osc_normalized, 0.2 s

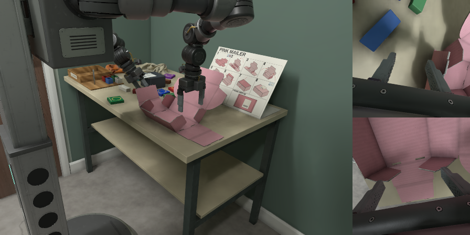R 483 -138 109, 1 0 -100, 100 6 1, 109. L 485 218 69, 42 -36 -83, 5 -91 42, 58. Base. Camera -215 -874 521, 58 69 -42, 77 -63 3

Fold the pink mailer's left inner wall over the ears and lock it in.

[-0.004, -0.005, 0.000, 0.000, 0.000, 0.000, -0.98, -0.002, -0.003, 0.003, 0.000, 0.000, 0.000, -0.06, 0.000, 0.000, 0.000]
